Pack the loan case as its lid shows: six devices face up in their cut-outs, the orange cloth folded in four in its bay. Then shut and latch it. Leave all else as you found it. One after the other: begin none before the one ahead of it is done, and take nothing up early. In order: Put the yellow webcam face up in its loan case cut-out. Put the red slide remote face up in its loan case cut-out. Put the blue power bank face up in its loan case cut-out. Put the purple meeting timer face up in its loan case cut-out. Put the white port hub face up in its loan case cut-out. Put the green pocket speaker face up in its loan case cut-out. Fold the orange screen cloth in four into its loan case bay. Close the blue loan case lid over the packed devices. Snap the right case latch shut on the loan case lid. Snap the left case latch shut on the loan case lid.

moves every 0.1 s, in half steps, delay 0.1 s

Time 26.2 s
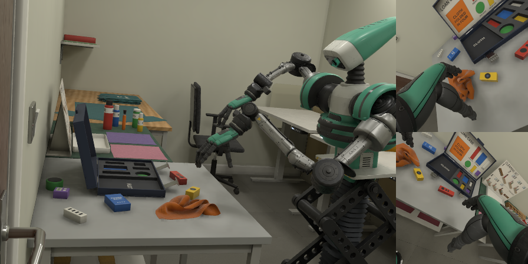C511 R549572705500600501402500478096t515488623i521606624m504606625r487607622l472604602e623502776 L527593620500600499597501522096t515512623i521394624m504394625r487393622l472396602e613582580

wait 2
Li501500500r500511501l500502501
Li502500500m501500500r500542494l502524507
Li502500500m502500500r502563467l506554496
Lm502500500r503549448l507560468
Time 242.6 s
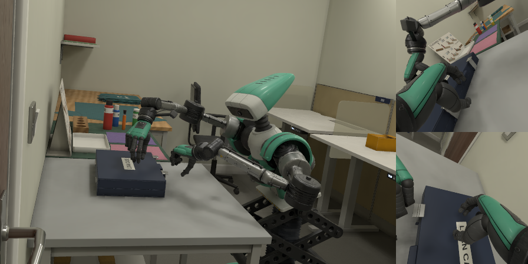C511 R459603647499600497473497404044t515517624i524576625m506577625r490540566l479539560e504569745 L496608653468588534560547435044t515482624i523424625m506424625r490460566l479461560e597598582

R496536500 L466476479
R498528499 L479504488
R501522498 L489530495
R502520501 L489530495
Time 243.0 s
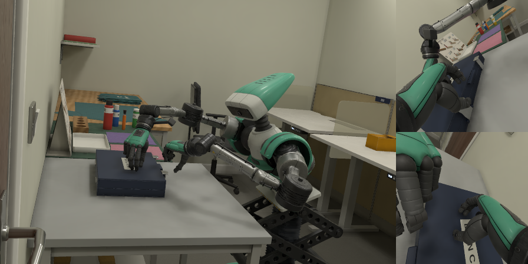C511 R458609647499600497472496404045t515517624i524576625m506577625r490540566l479539560e502572746 L490607649469589535560547435044t515482624i523424625m506424625r490460566l479461560e590599583

R502526501 L483514494
R500528500t501500501 L478504494
L476502495
Rt502498501 L477502493
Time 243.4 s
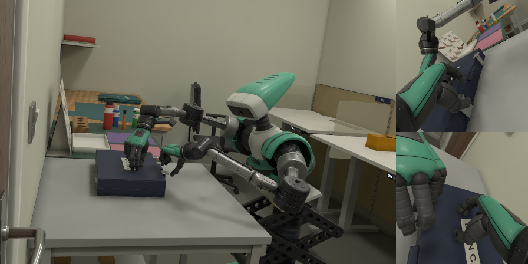C511 R458610648499600497472497404043t514519624i524576625m506577625r490540566l479539560e502572746 L487609648469588535559547434044t515482624i523424625m506424625r490460566l479461560e589601584

L477500493
L478500494
Rt503497501 L477500493
Rt503497502 L475500492
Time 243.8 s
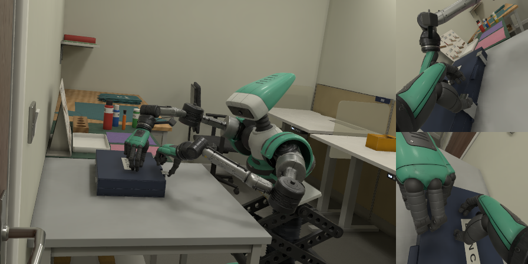C511 R458610647499600498472497404043t513519624i524576625m506577625r490540566l479539560e503572745 L483609648469589535560546435046t519485624i523424625m506424625r490460566l479461560e585603585

Rt504497502 L473500492t494496500
Rt504496502 L473498492t491494500
Rt505496501 L472500489t490491500
Rt506494501 L476500491t489489499
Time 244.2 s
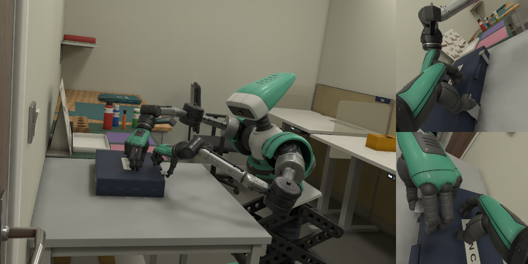C511 R458609647499600497472497404041t512520624i524576625m506577625r490540566l479539560e503572745 L480609647469589535560546435052t524491625i523424625m506424625r490460566l479461560e582604586

Rt507493501 Lt488487499
Lt486485499
Rt508492501 Lt485484498
Rt509492501 Lt484482498
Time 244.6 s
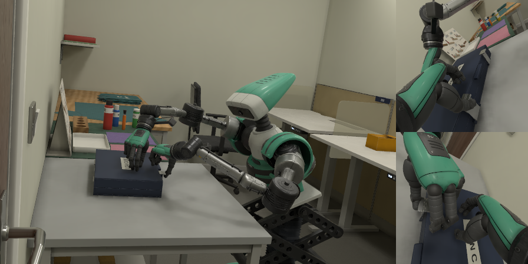C511 R458609647498600497472497404041t512520624i524576625m506577625r490540566l479539560e502572745 L479610646469589534560546435051t524490625i523424625m506424625r490460566l479461560e580604586

Rt510491501 Lt483481497
Rt510491502 Lt483481497
Rt510491502 Lt483480496
Lt485480496
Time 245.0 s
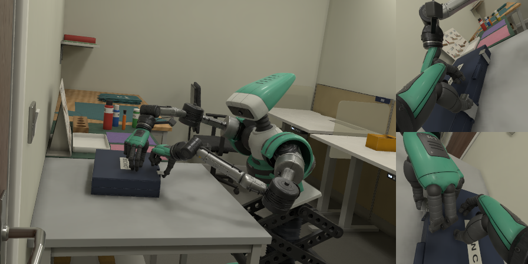C511 R458609647498600497472497404043t514519624i524576625m506577625r490540566l479539560e502573745 L478610646469589535560546435048t516486625i523424625m506424625r490460566l479461560e580604586

Rt509491501 Lt488481496
L490494498t489481496
Lt491482496
Lt492482496
R500524500 L497492501
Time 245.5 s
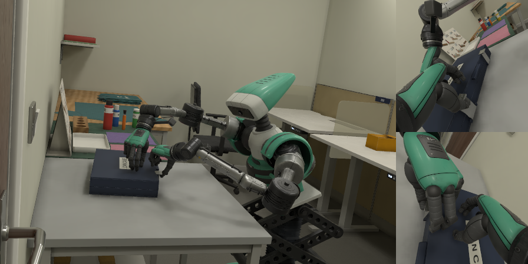C511 R458609647499600498472497404045t515517625i524576625m506577625r490540566l479539560e502572745 L478610646469589535560546435045t512483624i523424625m506424625r490460566l479461560e580604586

R500508500 L522492504t493482496
R500486500 L545490508t494483496
R500458500 L553476505t497488497
R502436510t497502499e506472505 L548462496497500496500t502500500
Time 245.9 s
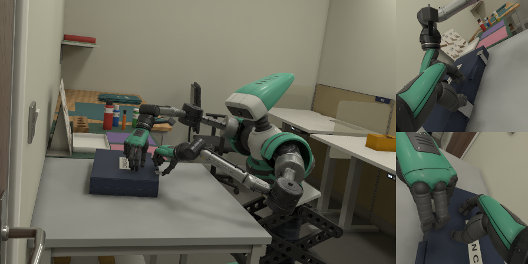C511 R458609647499600498472498404050t522512625i524576625m506577625r490540566l479539560e503572745 L483610647468588535560547435032t506471622i523424625m506424625r490460566l479461560e585603584

R508442530497504501500t493506499e503466535 L531452468489494490500t508512503e517466492
R509460555497506501500t493506499e498472570 L514446442484490483500t508514503
R513474579495508502500e494480601 L507442430481488480500t506511502
R517480594495508502500e498484616 L506442427480488477500
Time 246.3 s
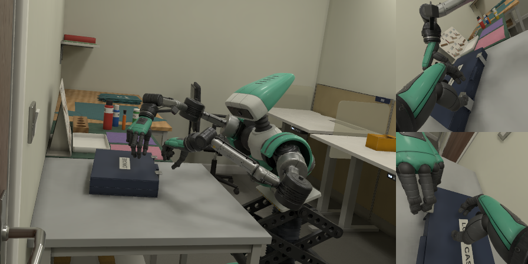C511 R459598653498600496470496405046t516515624i524576625m506577625r490540566l479539560e503566751 L490600641472592528565539435038t512477623i523424625m506424625r490460566l479461560e589597583

R518486602495510502500 L507444426480486477500
R517482599495510502500 L506446432480488482500
R519484600496508500500 L505468458487492490500
R519486600496508500500e530502601 L502490486495498496500
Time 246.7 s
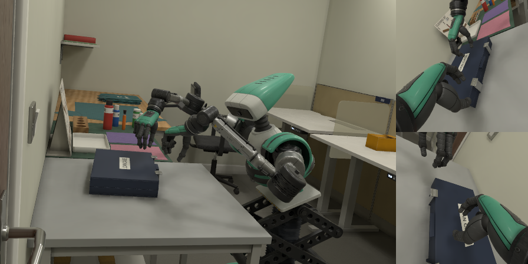C511 R462594673495600491464490407045t515517624i524576625m506577625r490540566l479539560e504564776 L492589625485598513575520437043t515482624i523424625m506424625r490460566l479461560e583592584

R518486602497510501500
R519484600497510501500
R517482599496508500500
R516484601495508502500 L500500500
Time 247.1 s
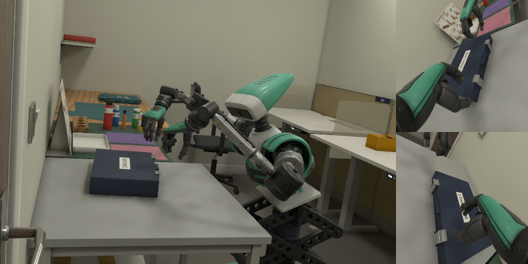C511 R466591693494599488458487410045t515517624i524576625m506577625r490540566l479539560e511566796 L492588623487598511576518438043t515482624i523424625m506424625r490460566l479461560e582591584

R516484601496510503500e553522579
R516486592497508501500e554518568
R511490556498504499500
hold
